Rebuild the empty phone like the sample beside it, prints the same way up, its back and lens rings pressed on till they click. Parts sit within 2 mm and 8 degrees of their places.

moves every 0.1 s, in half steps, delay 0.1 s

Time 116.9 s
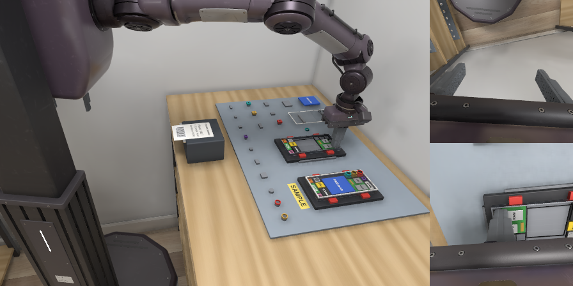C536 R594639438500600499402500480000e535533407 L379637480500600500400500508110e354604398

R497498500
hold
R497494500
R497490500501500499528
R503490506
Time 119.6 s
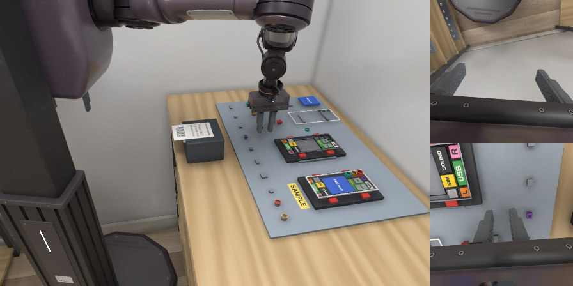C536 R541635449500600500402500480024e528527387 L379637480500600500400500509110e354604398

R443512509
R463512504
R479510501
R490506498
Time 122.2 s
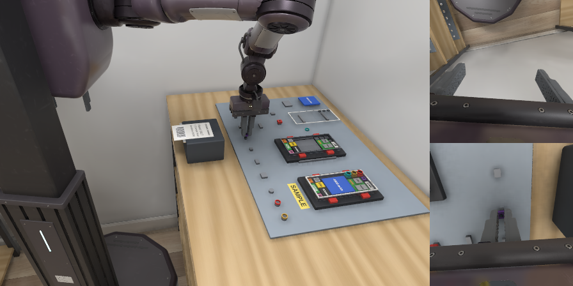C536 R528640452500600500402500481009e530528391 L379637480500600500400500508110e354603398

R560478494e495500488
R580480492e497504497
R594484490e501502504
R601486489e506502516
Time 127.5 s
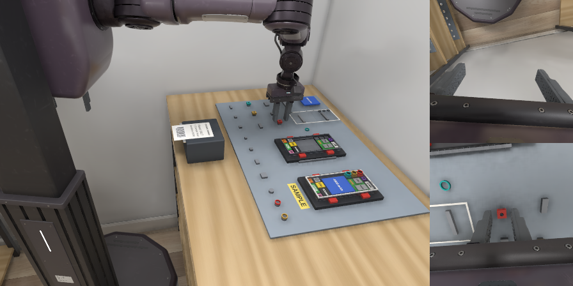C536 R559641475500600500402500479029e536536414 L379637480500600500400500508110e354603398

hold
R497498497500502500484
hold
R499498499
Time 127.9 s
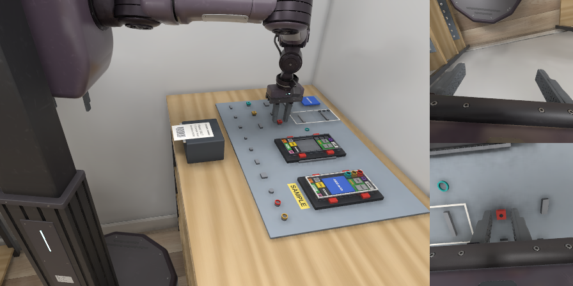C536 R559642475500600500402500480029e536536414 L379637480500600500400500508110e354603398

hold
hold
hold
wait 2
R499488499
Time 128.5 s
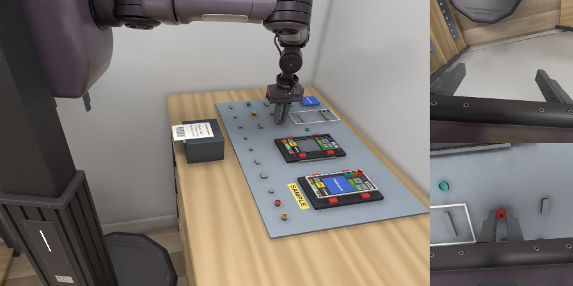C536 R559642475500600500402500480014e536536414 L379637480500600500400500508110e354603398

R500478497
R510474488
R526476476
R547478462
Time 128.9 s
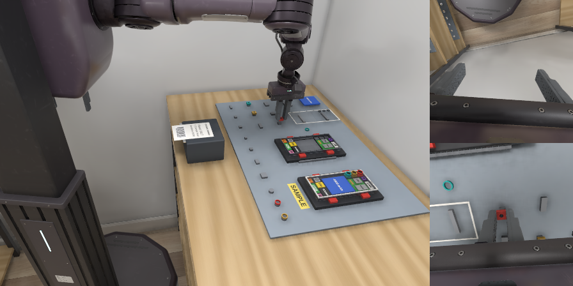C536 R559639475500600500402500480014e536535413 L379637480500600500400500508110e354603398

R561482452
R573486444
R579490441
R575496442
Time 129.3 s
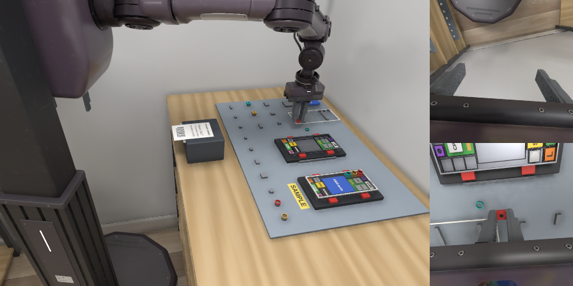C536 R573635464499600500402499480014e536533409 L379637480500600500400500509110e354603398

R566500448
R553502460
R538506470
R524508478500498497500
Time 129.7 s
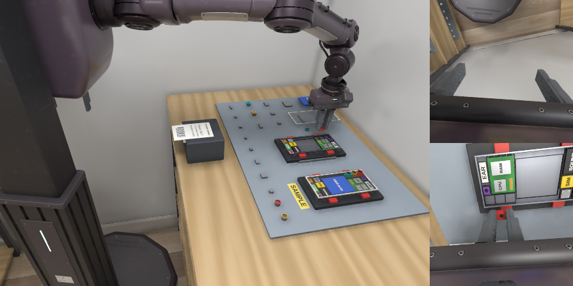C536 R588635453499600500402499480014e536534411 L379637480500600500400500508110e354603398

R512508486
R505510493
R500514497
R499510499
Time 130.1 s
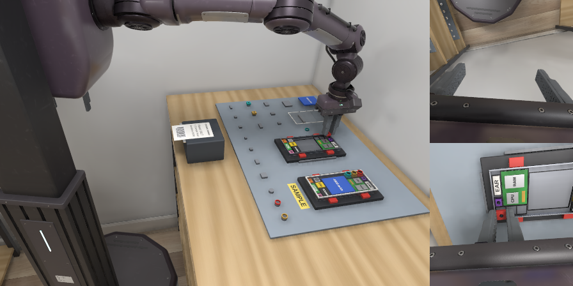C536 R592637450500600500402500479014e536535412 L379637480500600500400500508110e354603398

hold
hold
hold
hold
R497498500
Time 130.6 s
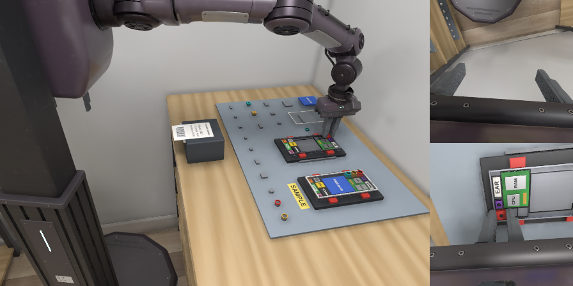C536 R592639450500600500402500479014e536535413 L379637480500600500400500508110e354603398

hold
hold
hold
R496496498500500500517
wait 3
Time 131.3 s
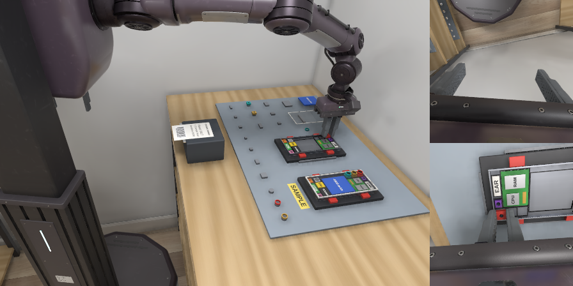C536 R592639451500600500402500479014e536535413 L379637480500600500400500508110e354603398

hold
hold
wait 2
R497490497
R494482500500500500497
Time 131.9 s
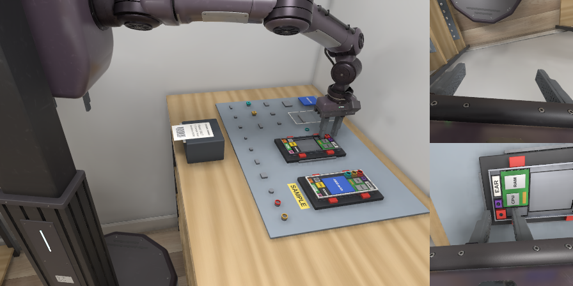C536 R592639451500600500402500479031e536535413 L379637480500600500400500509110e354603398

R483478508
R467478520e501498486
R448480535e499502484
R430484545
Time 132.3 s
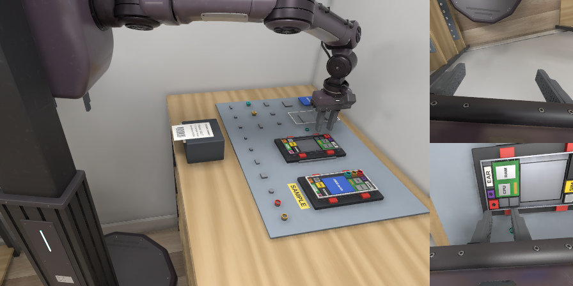C536 R587634454500600500402500479028e536534410 L379637480500600500400500509110e354603398

R419490553
R413494556
R413498559
R411500560
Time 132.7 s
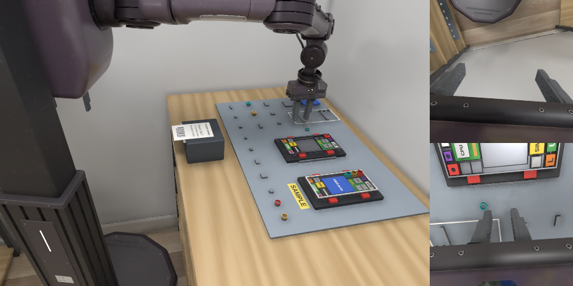C536 R572633464501600500402501479028e535533407 L379637480500600500400500508110e354603398

R411502557
R413506556
R417510555
R424512551
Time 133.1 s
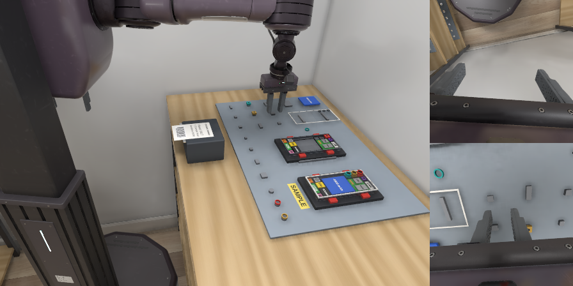C536 R553634478501600500402500479028e536535412 L379637480500600500400500509110e354603398

R440512539
R455514528
R470514517
R483512508
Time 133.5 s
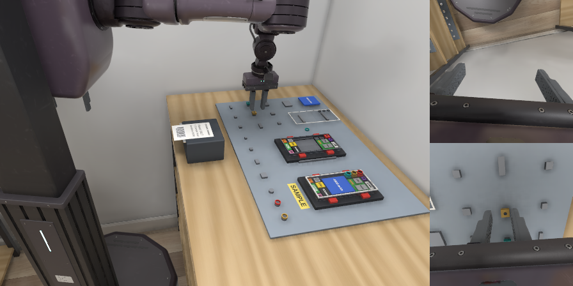C536 R539637488500600500402500479028e536538420 L379637480500600500400500508110e354603398

R491506502
hold
hold
R500504497
R501510499
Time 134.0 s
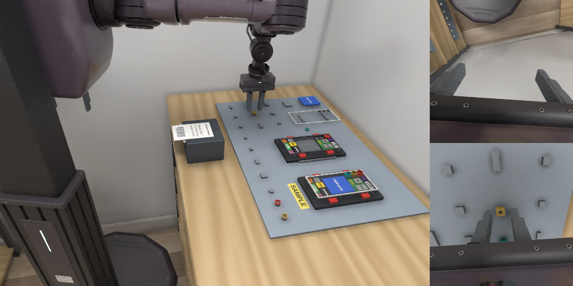C536 R538639488500600500402500479028e536538422 L379637480500600500400500509110e354603398

R499512499
R497508500
hold
R499500499
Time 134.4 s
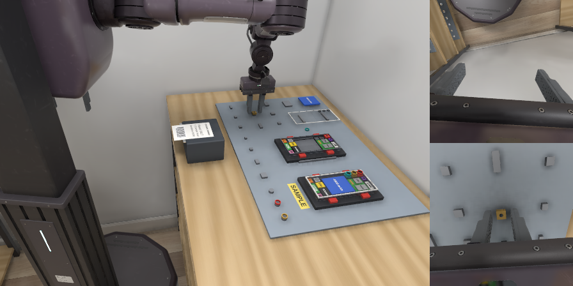C536 R538641488500600500402500479028e536539423 L379637480500600500400500509110e354603398

R499498499500500500484
hold
hold
hold
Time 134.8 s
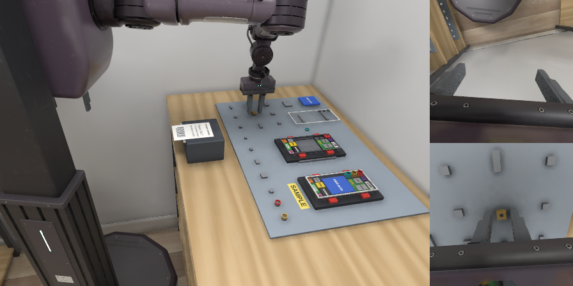C536 R538642488500600499402500479021e536539423 L379637480500600500400500508110e354603398

hold
hold
R497488497
R500478494
R513472485
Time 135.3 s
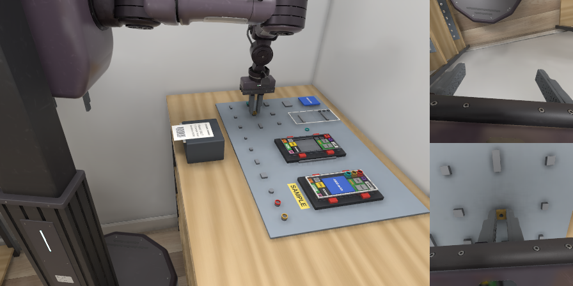C536 R538641488500600499402500479014e536539422 L379637480500600500400500508110e354603398

R531472472
R556476454
R575480439
R585484430
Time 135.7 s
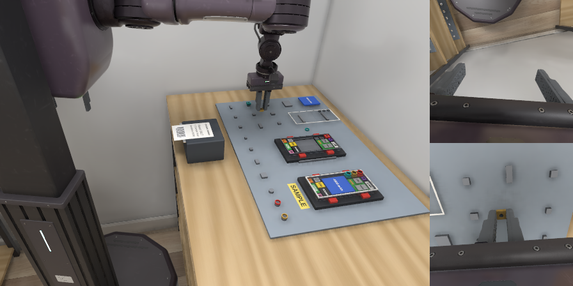C536 R545635483500600500402500479014e536536416 L379637480500600500400500508110e354603398

R591486424
R594490425e499494466
R592496426
R586500431
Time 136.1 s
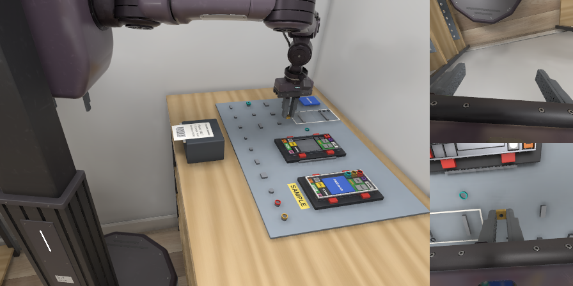C536 R566633467500600500402500479014e535533407 L379637480500600500400500509110e354603398

R579504432
R562508446
R545510461
R529510476
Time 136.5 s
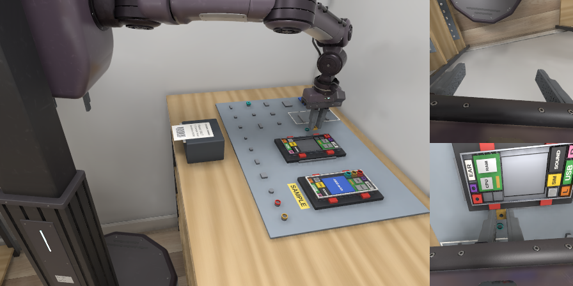C536 R582634454500600500402499479014e535533406 L379637480500600500400500508110e354603398

R516510485
R505514493
R499514499
R499508499
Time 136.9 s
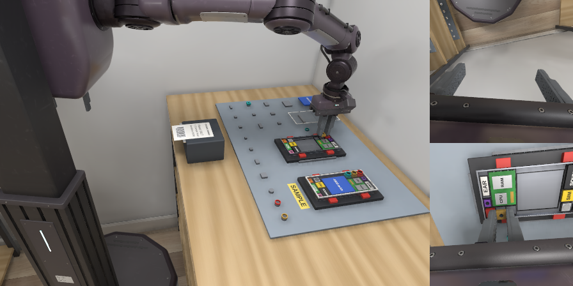C536 R588637450500600499402500479014e535534408 L379637480500600500400500508110e354603398

hold
hold
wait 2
R497496500
hold
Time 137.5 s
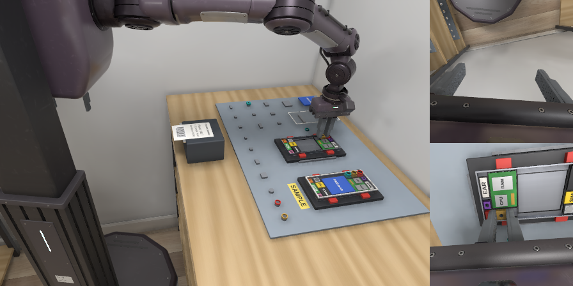C536 R588639450500600500402500479014e536534409 L379637480500600500400500508110e354603398

R497498500
hold
hold
hold
R497498497500500500517
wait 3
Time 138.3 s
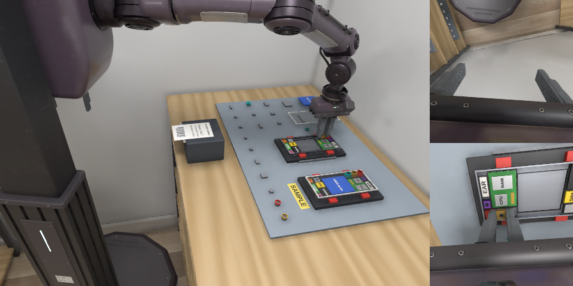C536 R588639450500600499402500479014e536534409 L379637480500600500400500508110e354603398

hold
hold
hold
hold
R497490500
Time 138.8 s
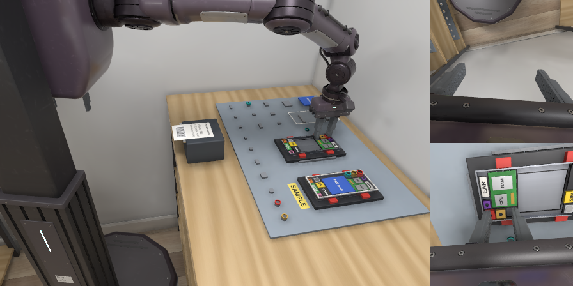C536 R588639450500600499402500479031e536534409 L379637480500600500400500508110e354603398

R496482501
R482476513501500499497
R468476530
R447480549
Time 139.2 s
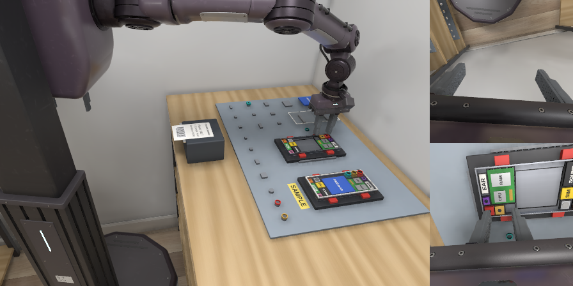C536 R587637450500600499402500479031e535533407 L379637480500600500400500508110e354603398

R431486569
R420490579
R416494586
R414498587
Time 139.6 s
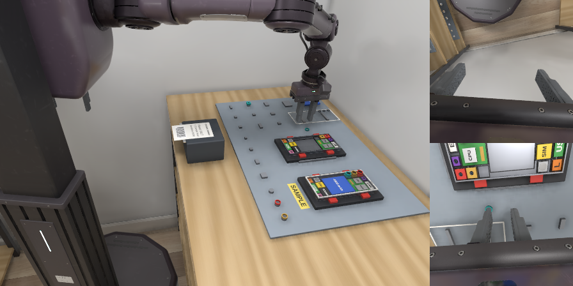C536 R573633465501600500402501479028e535533408 L379637480500600500400500508110e354603398

R413500586
R413502586
R413506586
R417510582
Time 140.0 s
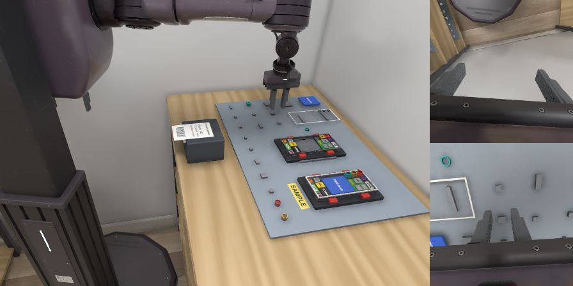C536 R556633483501600500402501479028e536537419 L379637480500600500400500508110e354603398

R426512573e494516571
R441512557
R456510543501500501500
R471514524
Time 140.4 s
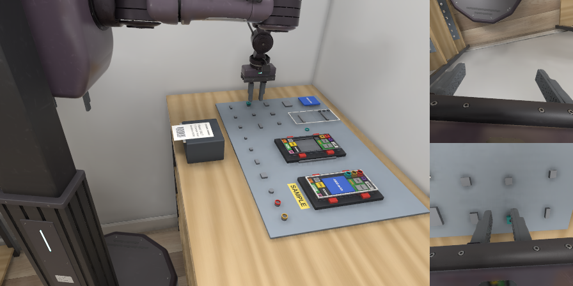C536 R538636502501600500402501479028e535541433 L379637480500600500400500508110e354603398

R482512513
hold
R496500498
hold
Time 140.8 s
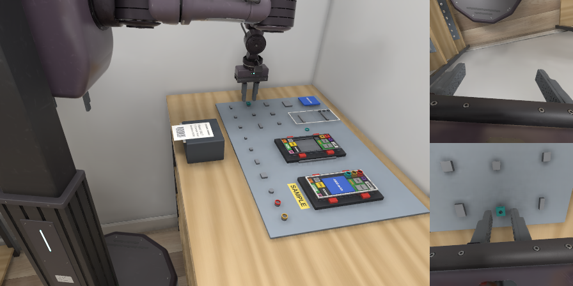C536 R534639505500600500402500479028e534542437 L379637480500600500400500509110e353603398

hold
R500504500
R501512501500502500500
R500512500
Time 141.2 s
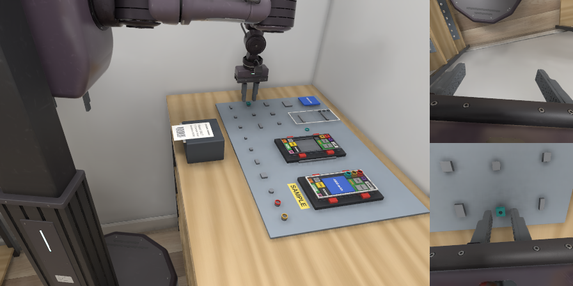C536 R534639505500600500402500479028e534543437 L379637480500600500400500509110e353603398

R499508499
R497504497
hold
hold
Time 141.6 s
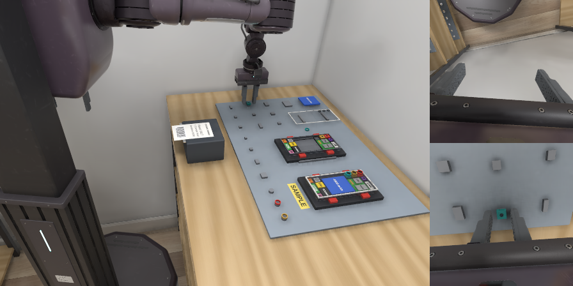C536 R534642506500600500402500480028e534543438 L379637480500600500400500508110e353603398

R497496500500500500484
hold
R499498499
hold
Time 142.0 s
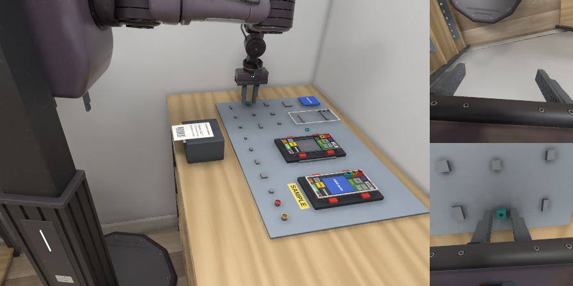C536 R534642506500600500402500480028e534543438 L379637480500600500400500508110e353603398

hold
hold
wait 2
R497488500
R499478496
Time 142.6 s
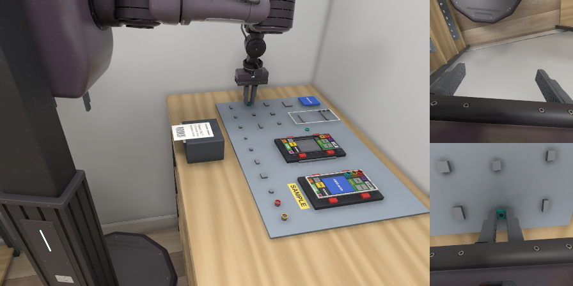C536 R534642506500600500402500480014e534543438 L379637480500600500400500509110e353603398

R511474482
R527474464
R545476445
R558480427
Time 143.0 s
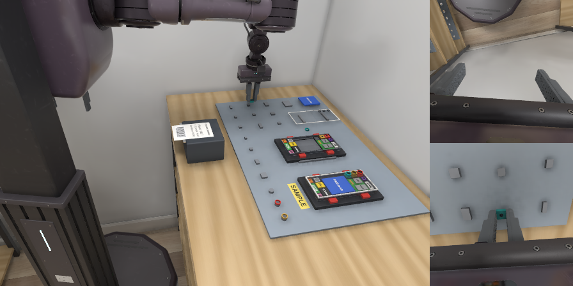C536 R537637502500600500402500480014e535541433 L379637480500600500400500508110e353603398

R569484415
R574486410
R574490410
R574492410
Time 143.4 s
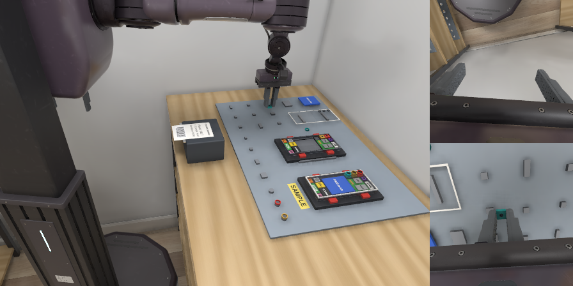C536 R552634485499600500402499480014e536537418 L379637480500600500400500509110e354603398

R576496408
R574498410
R570502414
R564506422500498497500e497498479
